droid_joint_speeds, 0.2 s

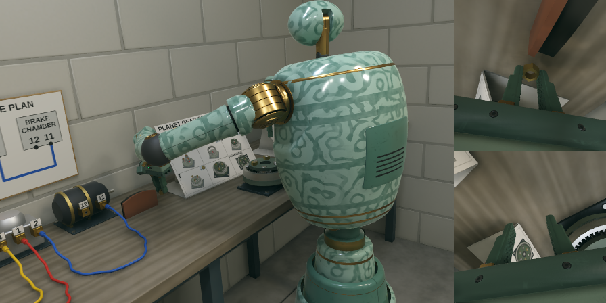R joints 87 35 -79 95 -138 117 114, 513 -164 146, -1 -1 -100, -100 7 1, 46. L joints 65 55 -63 79 107 -91 -20, 546 369 45, 9 -18 -98, 92 39 2, 22. Torso joints 303. Base. Camera -716 870 557, 81 -52 -28, -56 -83 -9

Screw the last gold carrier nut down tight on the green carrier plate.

[0.00, 0.00, 0.00, 0.00, 0.00, 0.00, 0.00, 0.59, -0.28, 0.68, 0.00, 1.18, -0.02, 0.19, 0.48, 0.99, 0.000, 0.000, 0.000, 0.00]
